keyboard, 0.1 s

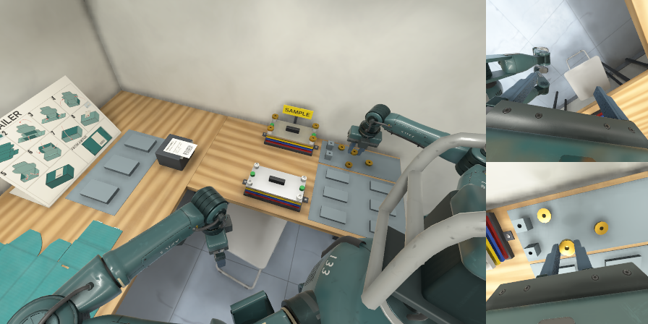R 479 733 666, 3 99 11, 95 0 -30, 27. L -60 657 250, 0 100 0, -30 0 95, 110. Base. Camera 1654, 2 77 63, 100 -2 0

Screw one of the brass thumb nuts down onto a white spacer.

R> a19 r5 s12 x3
